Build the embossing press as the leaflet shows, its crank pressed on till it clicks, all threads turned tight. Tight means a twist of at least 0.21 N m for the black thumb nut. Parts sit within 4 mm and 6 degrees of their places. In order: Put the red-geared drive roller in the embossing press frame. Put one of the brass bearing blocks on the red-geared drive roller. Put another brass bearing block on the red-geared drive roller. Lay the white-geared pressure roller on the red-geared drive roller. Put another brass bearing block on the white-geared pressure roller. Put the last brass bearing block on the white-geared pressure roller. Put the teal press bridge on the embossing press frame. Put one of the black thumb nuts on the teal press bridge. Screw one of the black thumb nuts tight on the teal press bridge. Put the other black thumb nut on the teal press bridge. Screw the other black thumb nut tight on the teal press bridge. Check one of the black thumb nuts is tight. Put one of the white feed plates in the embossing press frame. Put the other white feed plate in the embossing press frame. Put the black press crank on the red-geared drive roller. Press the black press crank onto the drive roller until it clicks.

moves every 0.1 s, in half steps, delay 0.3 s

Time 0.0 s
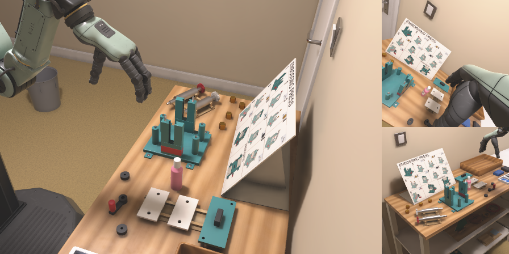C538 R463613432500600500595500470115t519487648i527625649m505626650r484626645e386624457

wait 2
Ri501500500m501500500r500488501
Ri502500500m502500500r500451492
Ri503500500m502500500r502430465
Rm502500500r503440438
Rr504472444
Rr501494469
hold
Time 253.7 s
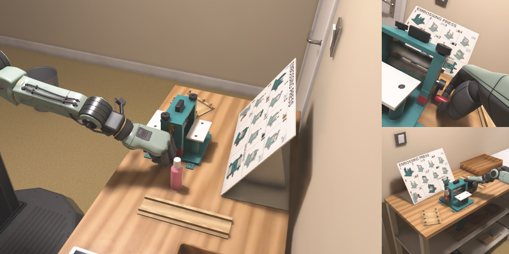C538 R490687448530594517593475472001t520541649i521571650m508552582r487548573e364626468

Rm500501497r500501497
Rt502519494i503481493m500500499r500500499
Rt500503499i500497499m500500501r500500501
Rt500499500i500501500
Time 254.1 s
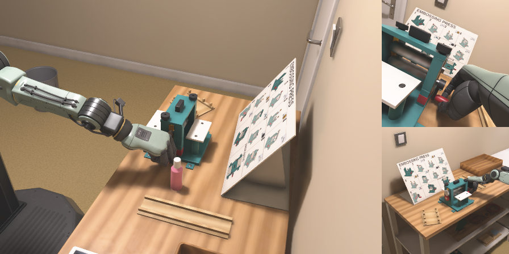C538 R490687448531594517593474472001t520541648i521571650m508552579r487550570e363626468

Rm500500502
Rt500499500m500500501
Ri500501500
Rt500497500i499504500
Rt500493500i499508500m500500503r500499504
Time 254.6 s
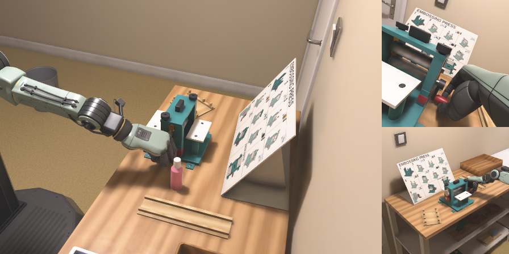C538 R490687448531594517593474472005t520538649i521573650m508552579r487550570e363626468

Rt500489500i499510500r500499506
Rt500490500i499508500r500499507
Rt500495500m500500503r500500505
Rt500499500r500500503
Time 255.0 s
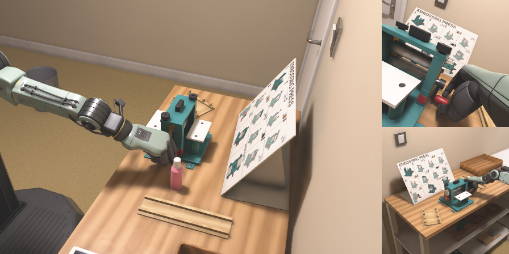C538 R490687448531594517593474472010t519535649i521576650m508552580r487550571e363626468

Rt500501500m500500503r500500502
Rm500500503
R500498500t500501500
R498496499m499500503
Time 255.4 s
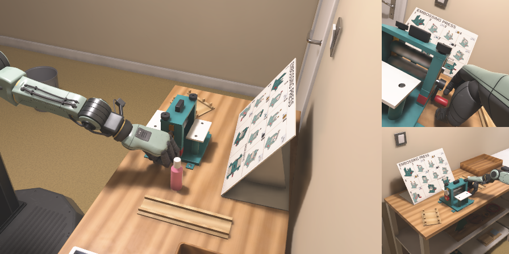C538 R490687448531593517593474472022t519526649i520585650m508552585r487549579e363626468

R497492497m499500503
R493482491
R487468484m500501502
R481454479m500501501
R474444480
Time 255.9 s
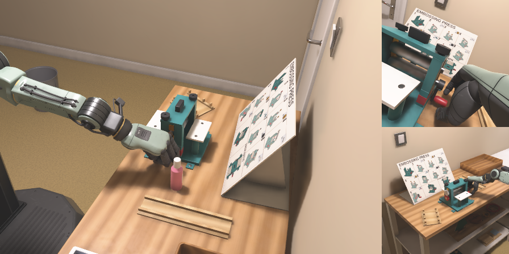C538 R490686447531593517592474472022t520527649i520585650m508552588r487549580e363626468

R467436481
R465436485
R471442487
R475458492
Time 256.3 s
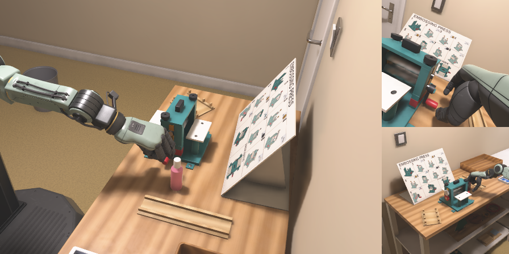C538 R486677443532593517592474472022t520527649i520585650m508552590r487549580e359627469

R486476496
R494490498
hold
R500500500
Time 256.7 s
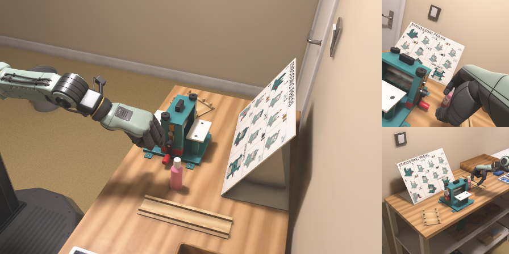C538 R479664440532593516592474472022t520527649i520585650m508552590r487549580e354627470

hold
hold
hold
hold
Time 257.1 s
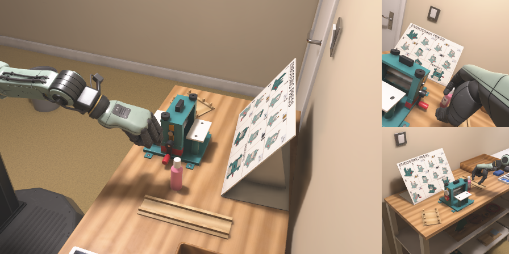C538 R478663440531593517592474472022t520527649i520585650m508552590r487549580e354627470

hold
hold
hold
hold
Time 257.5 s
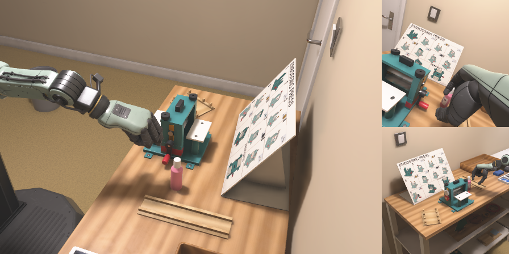C538 R478663440531593517593474472022t520527649i520585650m508552590r487549580e354627470

hold
hold
hold
hold
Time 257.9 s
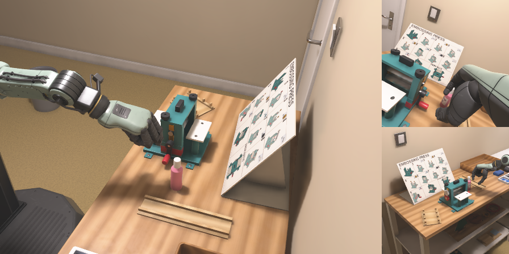C538 R478663440531593517593474472022t520527649i520585650m508552590r487549580e354627470

done
